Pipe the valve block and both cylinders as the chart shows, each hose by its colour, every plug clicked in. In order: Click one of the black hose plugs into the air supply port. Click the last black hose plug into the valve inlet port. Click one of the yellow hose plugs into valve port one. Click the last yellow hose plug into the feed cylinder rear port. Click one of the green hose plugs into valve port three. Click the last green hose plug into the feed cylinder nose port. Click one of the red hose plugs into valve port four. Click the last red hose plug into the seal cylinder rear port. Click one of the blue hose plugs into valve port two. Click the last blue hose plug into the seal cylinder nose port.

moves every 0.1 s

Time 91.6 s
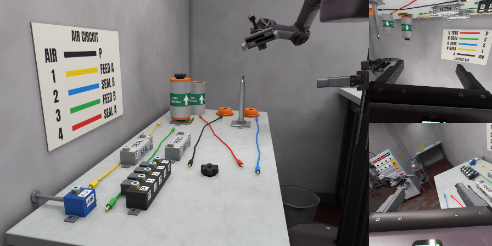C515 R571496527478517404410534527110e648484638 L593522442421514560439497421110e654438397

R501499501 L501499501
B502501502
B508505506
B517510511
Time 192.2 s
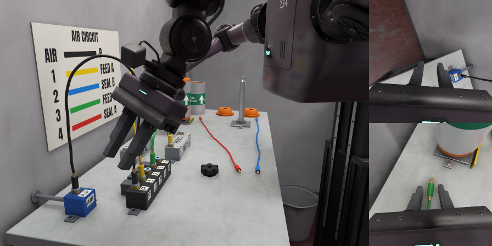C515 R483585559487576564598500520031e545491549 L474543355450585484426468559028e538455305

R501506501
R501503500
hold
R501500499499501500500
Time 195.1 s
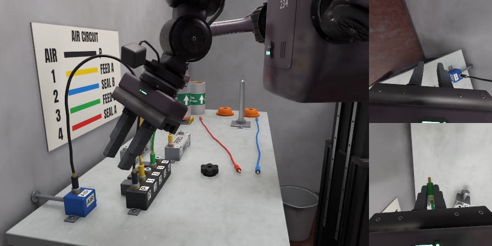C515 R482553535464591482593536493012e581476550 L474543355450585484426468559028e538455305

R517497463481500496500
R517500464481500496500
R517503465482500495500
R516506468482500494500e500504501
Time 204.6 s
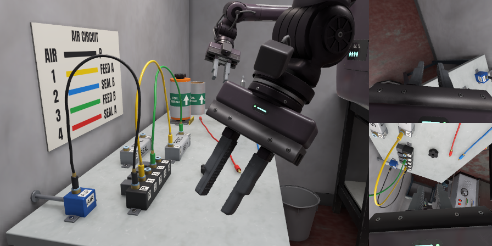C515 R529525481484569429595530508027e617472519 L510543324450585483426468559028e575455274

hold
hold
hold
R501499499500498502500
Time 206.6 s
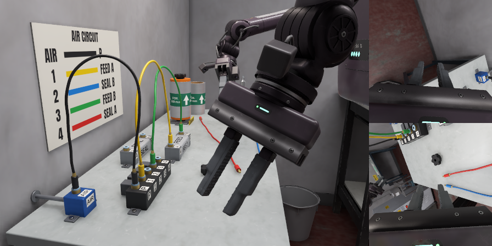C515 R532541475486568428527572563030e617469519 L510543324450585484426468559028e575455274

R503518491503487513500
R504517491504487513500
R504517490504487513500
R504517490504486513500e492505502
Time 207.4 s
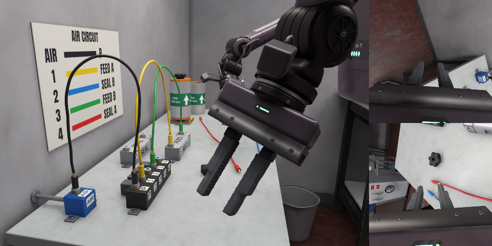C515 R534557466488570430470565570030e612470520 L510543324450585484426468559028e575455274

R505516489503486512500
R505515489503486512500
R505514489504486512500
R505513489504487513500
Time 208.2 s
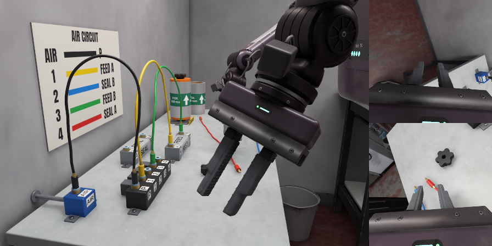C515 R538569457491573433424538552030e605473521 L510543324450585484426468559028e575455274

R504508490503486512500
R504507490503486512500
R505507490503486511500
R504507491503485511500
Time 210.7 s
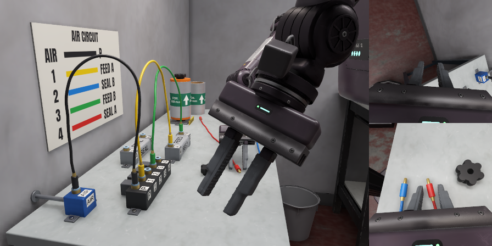C515 R540586446494577436400500510030e593484521 L510543324450585484426468559028e575455274

hold
hold
hold
hold
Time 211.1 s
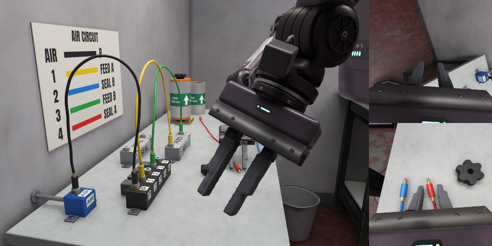C515 R540586446494577436400500510020e593484521 L510543324450585484426468559028e575455274

R501501499
hold
hold
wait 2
R500494501501499501500
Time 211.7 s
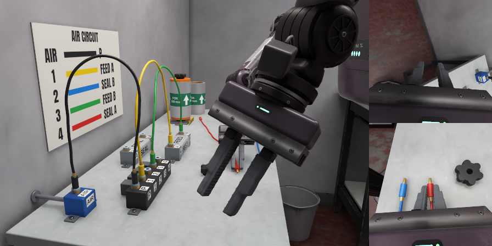C515 R539586446494577436400500510012e593484521 L510543324450585484426468559028e575455274

R497487504502498503500
R492477507503496506500
R488471509505494509500
R482470509508493510500
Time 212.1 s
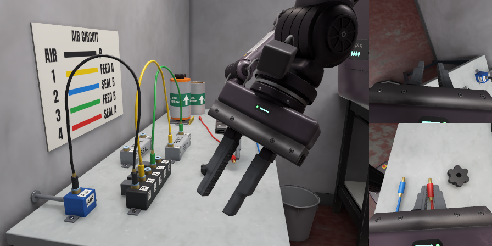C515 R536578449491579439400491504012e597479521 L510543324450585484426468559028e575455274

R478473508510492511500
R475477505512492511500
R474480502513493511500
R474484499513493510500
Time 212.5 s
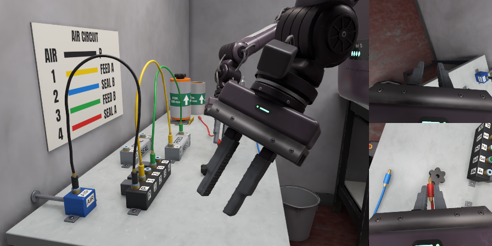C515 R525568451483586452404475489012e596479521 L510543324450585484426468559028e575455274

R474487498514493509500
R474490497515492509500
R475491496515492509500
R476493494514493509500
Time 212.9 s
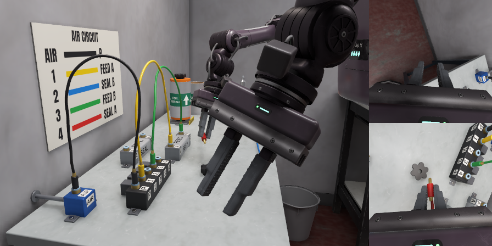C515 R513563450476592469410467472012e586487520 L510543324450585484426468559028e575455274

R477494493514493508500e467516490
R478495493515493508500e465515487
R479496493516492508500e465514485
R480498492515492508500e467511484
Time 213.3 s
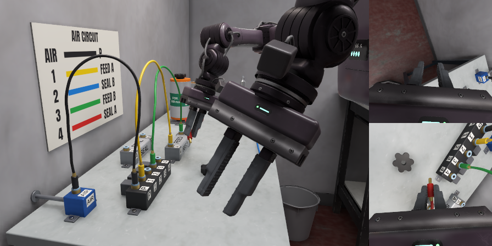C515 R503561447467593486419464454012e572493515 L510543324450585484426468559028e575455274

R481498492515493508500e468507483
R482499492515493508500e469503482
R483500492515492507500e470499482
R485500493515492507500e472497481
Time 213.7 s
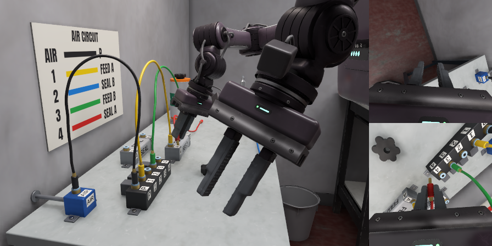C515 R494561444457590502429468438012e559495507 L510543324450585484426468559028e575455274

R486500493515492507500e473495479
R487501493515492507500e474491479
R489502494515492507500e476489479
R490502495515492507500e478490478
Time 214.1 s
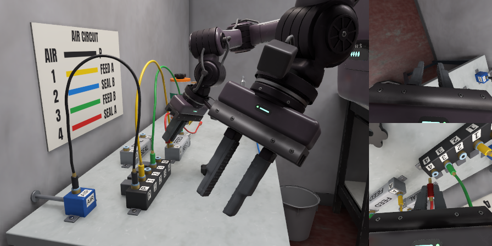C515 R488562441446583516441477423012e548491499 L510543324450585484426468559028e575455274

R491502495515492507500e479492477
R492502495515492507500e479491477
R494502495515492506500e480491476
R495503496514492506500e482490476
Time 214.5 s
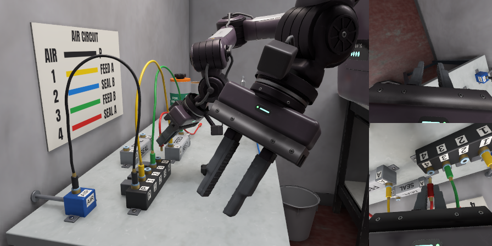C515 R484563439436572527453490412012e539487489 L510543324450585484426468559028e575455274

R497504497512493505500e485492478
R498502499509495504500e489494483
R499501499506497503500
Re495497492
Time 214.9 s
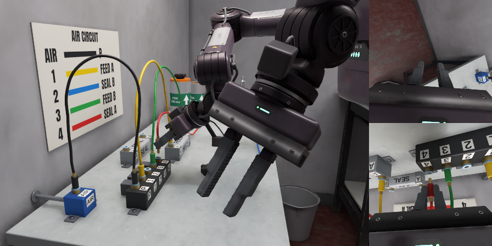C515 R482565438429563531460500408012e535484481 L510543324450585484426468559028e575455274

R502500500501499500500
hold
hold
hold
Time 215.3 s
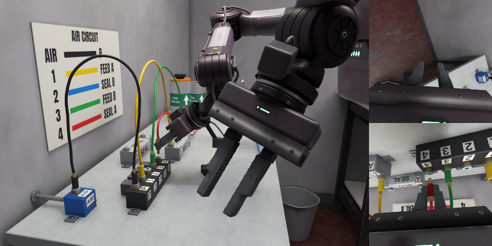C515 R482565438429563531461501408012e534483480 L510543324450585484426468559028e575455274

hold
R501499501
hold
R502499501
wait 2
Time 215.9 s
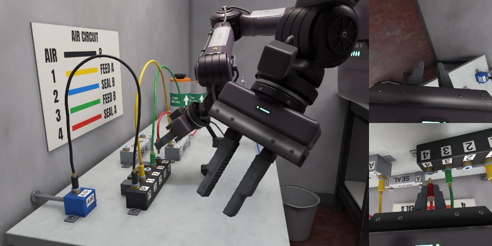C515 R483565438429563531461501408012e535483481 L510543324450585484426468559028e575455274

hold
R500502501
R498504501e498497497
R499503501e497493495
R501502500e497494495
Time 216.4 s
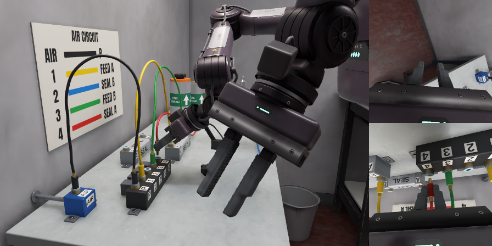C515 R482566438429563531461501408012e534482480 L510543324450585484426468559028e575455274

R502504500e497495494
R501507500e497498494
R501509500e496499493
R501510500e495500493
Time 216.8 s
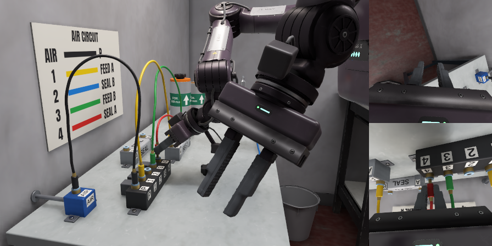C515 R482569438428563531461501408012e533480477 L510543324450585484426468559028e575455274

R502508500e497500495
hold
hold
hold
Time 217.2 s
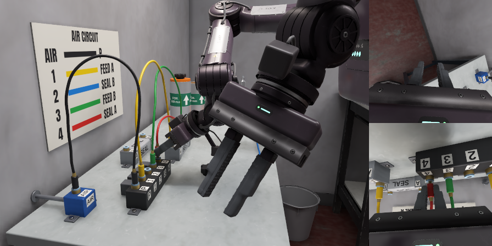C515 R482570438428562531461501408012e532480475 L510543324450585484426468559028e575455274

R501509501
R501514501
R501518501
R501520501
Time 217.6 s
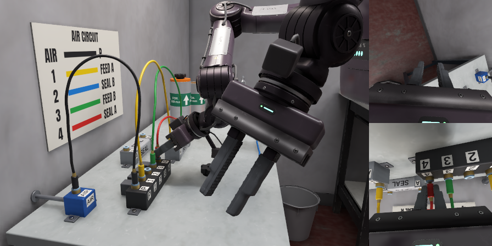C515 R482570438427560532461501408012e532481475 L511543323450585484426467559028e575455274

R501520501
R502517501
R502510501
R502505501
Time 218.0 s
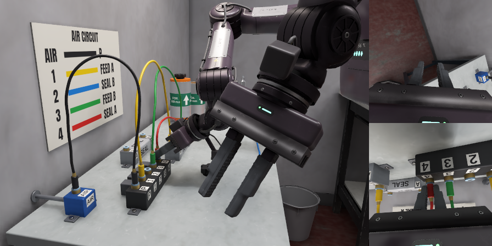C515 R482571438427560532461501408012e532482474 L511543323450585484426468559028e574455274

R502501501
R502498501
R502497500
R502497500
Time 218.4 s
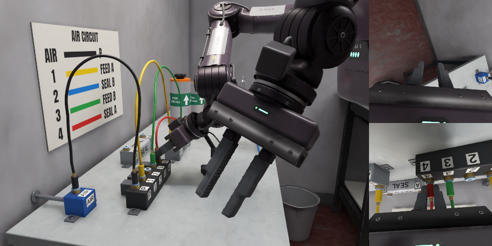C515 R481571438429563530461501408012e532480476 L510543324450585484426468559028e575455274

hold
hold
R502499500
hold
hold
hold
R501499500
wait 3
R502499500500500500515
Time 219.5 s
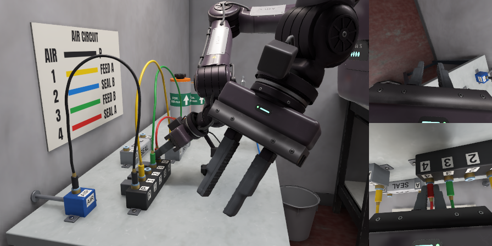C515 R481571438429563530461501408012e532480476 L510543324450585484426468559028e575455274

hold
hold
hold
hold
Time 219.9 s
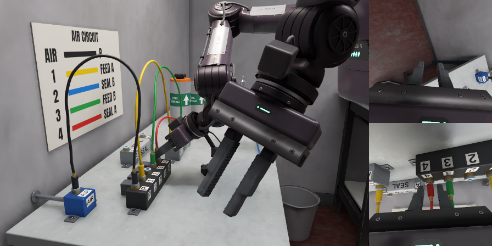C515 R482571438429563530461501408027e532480476 L510543324450585484426468559028e575455274

R504497502
R509492503499501501500
R514488506497502502500e502492505
R517487509494504503500e503487506
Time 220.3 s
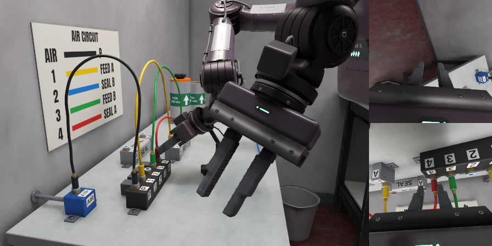C515 R486568440428563530459497409027e533478477 L510543324450585484426468559028e575455274

R516489512491506505500e506489511
R513492513488508507500
R510494513486509507500
R508496512486509507500
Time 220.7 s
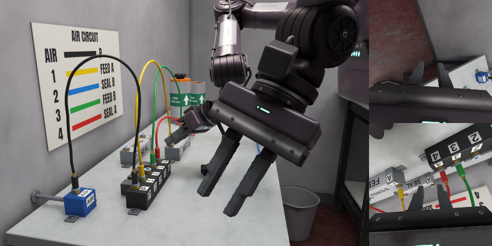C515 R491564445426561527450476417027e537476485 L510543324450585484426468559028e575455274

R507497511486510507500e515507522
R507497511486511507500e516510522
R506497512486511507500e515505520
R506497513486511507500e516501518
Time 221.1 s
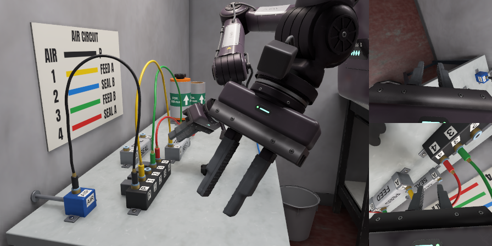C515 R493564450424559526441454433027e544478494 L510543324450585484426468559028e575455274

R507497513486511506500e518501519
R507497514486512506500
R507498515486512505500
R507498515486512505500
